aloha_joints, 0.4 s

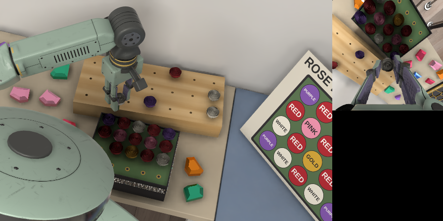R joints -83 109 67 114 63 101 72, 597 138 167, 1 0 -100, -94 35 -1, 31. Torso joints 534. Base. Camera -137 -300 1261, 56 23 -79, 54 -83 13
[-1.444, 1.907, 1.168, 1.992, 1.099, 1.770, 1.264, 0.26, 0.534, 0.000, 0.000, 0.000]

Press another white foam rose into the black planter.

[-1.621, 1.869, 1.041, 2.241, 1.002, 1.765, 1.201, 0.19, 0.534, 0.000, 0.000, 0.000]
